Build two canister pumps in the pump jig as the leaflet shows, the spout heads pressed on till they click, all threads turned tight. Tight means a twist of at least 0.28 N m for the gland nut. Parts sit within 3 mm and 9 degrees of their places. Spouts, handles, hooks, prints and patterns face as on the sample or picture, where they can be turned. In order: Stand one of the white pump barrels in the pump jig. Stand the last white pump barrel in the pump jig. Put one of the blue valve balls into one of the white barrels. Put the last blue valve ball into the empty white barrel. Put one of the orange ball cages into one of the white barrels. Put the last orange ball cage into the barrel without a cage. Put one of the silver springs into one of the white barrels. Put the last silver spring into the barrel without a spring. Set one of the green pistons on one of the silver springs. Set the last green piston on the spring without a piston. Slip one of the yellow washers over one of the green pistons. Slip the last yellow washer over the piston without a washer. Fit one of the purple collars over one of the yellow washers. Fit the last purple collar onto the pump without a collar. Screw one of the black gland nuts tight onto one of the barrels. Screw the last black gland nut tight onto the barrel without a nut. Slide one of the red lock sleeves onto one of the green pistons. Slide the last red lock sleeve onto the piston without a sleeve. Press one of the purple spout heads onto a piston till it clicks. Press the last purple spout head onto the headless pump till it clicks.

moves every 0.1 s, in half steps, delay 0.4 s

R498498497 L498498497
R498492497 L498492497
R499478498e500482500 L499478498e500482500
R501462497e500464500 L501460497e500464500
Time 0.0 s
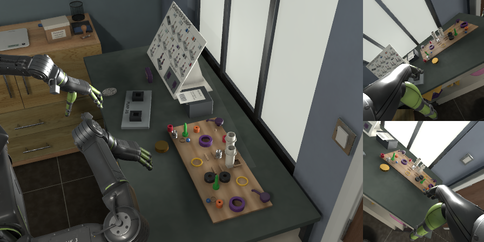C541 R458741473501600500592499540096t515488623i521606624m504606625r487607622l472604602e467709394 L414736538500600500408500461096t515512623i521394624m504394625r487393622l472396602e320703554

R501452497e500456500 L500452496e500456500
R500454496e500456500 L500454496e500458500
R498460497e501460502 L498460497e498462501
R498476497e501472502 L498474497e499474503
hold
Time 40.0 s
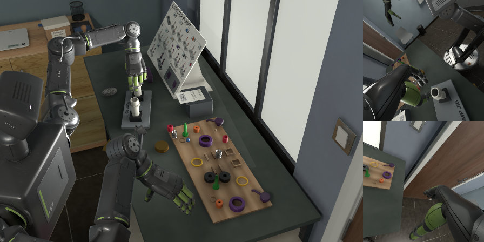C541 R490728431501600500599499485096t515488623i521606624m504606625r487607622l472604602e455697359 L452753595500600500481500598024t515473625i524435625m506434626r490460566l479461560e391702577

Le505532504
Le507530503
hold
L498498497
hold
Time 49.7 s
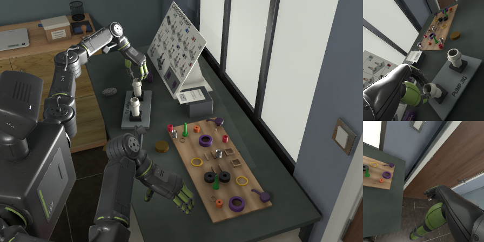C541 R490728431501600500599499485096t515488623i521606624m504606625r487607622l472604602e455696359 L452766631500600500408500539024t515473625i524434625m507434626r490459563l478460557e394717579

L576500430500504500500
L576510430500504500500r500501501l501501501
L576516430
L575518431499504498500
L575518431
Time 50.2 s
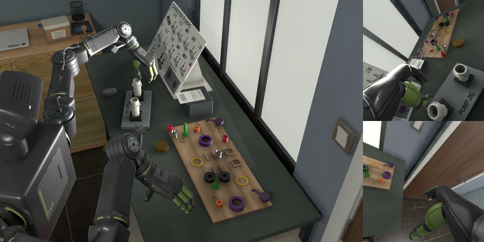C541 R490728431501600500599499485096t515488623i521606624m504606625r487607622l472604602e455696359 L462761622500600500409500541033t515477625i524429625m507429626r490459565l478460559e392715579

L575520431502504499500
L573524432502504499500
L573528432
L571530433499502498500
L570530434499504498500
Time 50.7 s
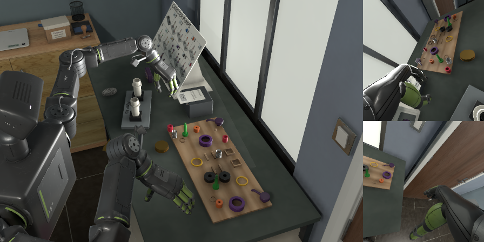C541 R490728431501600500599499485096t515488623i521606624m504606625r487607622l472604602e455696359 L486766602500600500410500544034t515477625i524429625m507429626r490460566l479461560e399716579

L568532435500504500500
L564536440502504499500
L547534455
L527528472500502500500
L510514487
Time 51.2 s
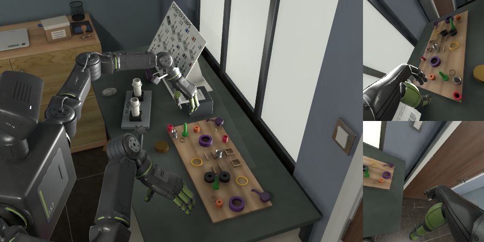C541 R490728431501600500599499485096t515488623i521606624m504606625r487607622l472604602e455696359 L507775584500600500412500547034t515477625i524429625m507429626r490460566l479461560e413718579

hold
hold
hold
hold
hold
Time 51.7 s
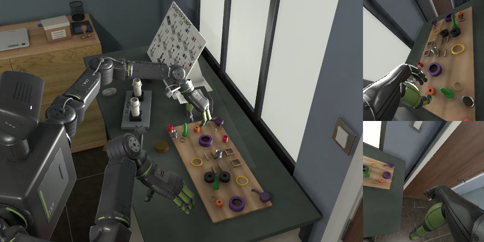C541 R490728431501600500599499485096t515488623i521606624m504606625r487607622l472604602e455696360 L517783576499600500413499549034t515477625i524429625m507429626r490460566l479461560e424721577

L499518498
L499536498499500498500
L496534498
L496520498t500494500i500505500m500506500
L498508497
L499502498t500494500i500505500m500506500
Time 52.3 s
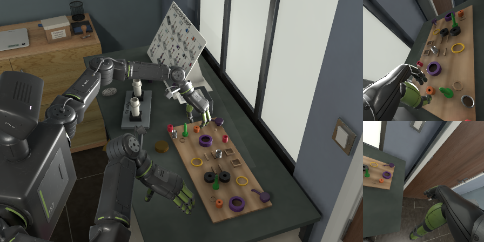C541 R490728431501600500599499485096t515488623i521606624m504606625r487607622l472604602e455696360 L517786576500600500413500548034t515477625i524429625m507429626r490460566l479461560e424721577

Lt500494500i500505500m500506500
Li500505500m500506500
Lt500500499i500505500m500501499
Lt500496499i500501500m499503499
Lt500491498i499502499m499504498r500499498l500499499
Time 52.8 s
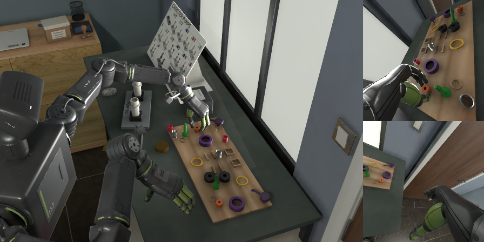C541 R490728431501600500599499485096t515488623i521606624m504606625r487607622l472604602e455696360 L517790576500600499412501548022t515472625i524434625m507435626r490460566l479461560e426722576

L496494498t500489498r500500497l501500497
L494476499502498499500t500492498
L489456505502496499500r500500497l500500497
L474438518503494498500r500500497
L456428536505490497500l500499498
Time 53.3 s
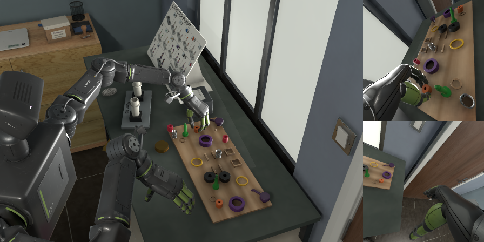C541 R490728431501600500599499485096t515488623i521606624m504606625r487607622l472604602e455696360 L517790576500600500413500548018t515470625i524437626m506437626r490460565l479461559e426722576

L440432548503490498500
Re501500502 L434442552503490498500r500499499l500499499e435490509
L431448556503490498500e433496506
L430456557504490500500
L428460558506490499500i500503499r500499499l501500499
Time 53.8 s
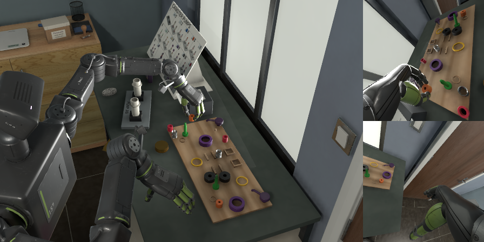C541 R490728431501600500599499485096t515488623i521606624m504606625r487607622l472604602e455696360 L510777581502600503410501543018t515470625i523437625m506437626r490460561l479460555e417719579

L426462559505490497500
L424466560504490500500
L424470563504488500500
L424474563504488500500
L423478562506490499500
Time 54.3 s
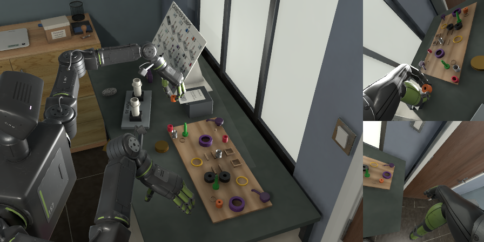C541 R490728431501600500599499485096t515488623i521606624m504606625r487607622l472604602e455696359 L490764598503600508406501534018t515470625i524437625m506437626r490459560l479460554e398716579

L422482564506490499500
L424486563504490500500
L426496559504490500500
L433508555504490500500
L451522539504492500500
